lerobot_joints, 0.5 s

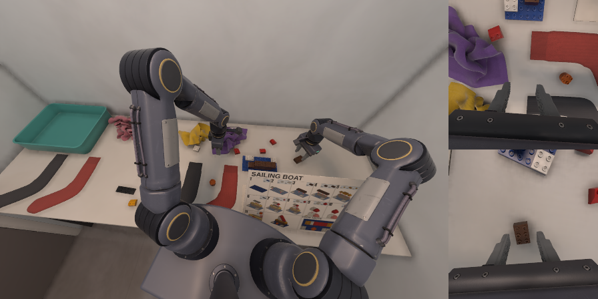R joints 13 66 19 67 -46 57 -108, 602 -206 72, 0 0 -100, 75 67 0, 46. L joints -9 38 -11 109 -24 36 -58, 443 199 142, 0 0 -100, -98 -21 0, 44. Torso joints 588. Base. Head 20 57. Camera 40 24 808, 51 19 -84, 35 -94 0
{"right_j1.pos": 12.7, "right_j2.pos": 65.6, "right_j3.pos": 19.0, "right_j4.pos": 66.7, "right_j5.pos": -45.9, "right_j6.pos": 56.9, "right_j7.pos": -108.0, "right_grip.pos": 41, "left_j1.pos": -9.1, "left_j2.pos": 38.4, "left_j3.pos": -10.8, "left_j4.pos": 108.7, "left_j5.pos": -23.6, "left_j6.pos": 35.7, "left_j7.pos": -57.8, "left_grip.pos": 40, "t1.pos": 587.5, "forward.pos": 0.0, "left.pos": 0.0, "turn_left.pos": 0.0, "pan.pos": 20.2, "tilt.pos": 56.9}

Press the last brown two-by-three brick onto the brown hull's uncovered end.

{"right_j1.pos": 14.7, "right_j2.pos": 69.3, "right_j3.pos": 19.2, "right_j4.pos": 61.5, "right_j5.pos": -46.7, "right_j6.pos": 57.2, "right_j7.pos": -115.1, "right_grip.pos": 41, "left_j1.pos": -9.2, "left_j2.pos": 38.4, "left_j3.pos": -10.8, "left_j4.pos": 108.7, "left_j5.pos": -23.6, "left_j6.pos": 35.7, "left_j7.pos": -57.8, "left_grip.pos": 40, "t1.pos": 587.6, "forward.pos": 0.1, "left.pos": -0.2, "turn_left.pos": 0.0, "pan.pos": 20.1, "tilt.pos": 56.9}
